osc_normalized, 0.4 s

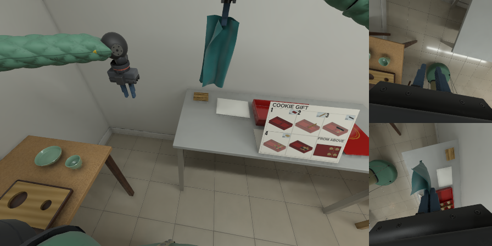R 840 -32 1412, 15 0 -99, 99 0 15, 2. L 676 345 1152, 0 -1 -100, 1 -100 1, 24. Base. Head 9 46. Camera 146 16 1565, 68 10 -72, 15 -99 0

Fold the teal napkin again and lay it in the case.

[0.000, 0.002, 0.000, 0.000, 0.000, 0.000, 1.00, 0.000, 0.000, 0.000, 0.000, 0.000, 0.000, 0.57, 0.000, 0.000, 0.000, 0.000, 0.000]
